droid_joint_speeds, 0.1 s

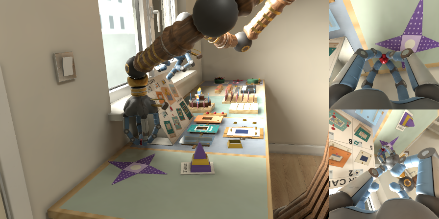R joints 43 47 -81 110 62 -74 -18, 652 42 293, 17 59 -79, 21 76 62, 14, tips 0 0 178, 34 0 132, 0 34 132, -34 0 132. L joints 40 64 -103 76 66 -72 -16, 725 223 69, 0 0 -100, -51 86 0, 25, tips 0 22 178, 23 0 179, 0 -23 178, -22 0 178. Torso joints 484. Base. Camera 355 1177 444, 27 -93 -25, -96 -26 -7

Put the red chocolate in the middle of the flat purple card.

[0.00, 0.01, 0.01, 0.01, 0.01, -0.01, 0.01, 0.92, 0.000, 0.000, 0.000, 0.000, 0.000, 0.000, 0.000, 0.000, 0.000, 0.000, 0.000, 0.000, 0.25, 0.04, -0.03, -0.07, 0.05, 0.06, -0.40, 0.95, 0.000, 0.000, 0.000, 0.000, 0.000, 0.000, 0.000, 0.000, 0.000, 0.000, 0.000, 0.000, -0.008, 0.000, 0.000, 0.00]
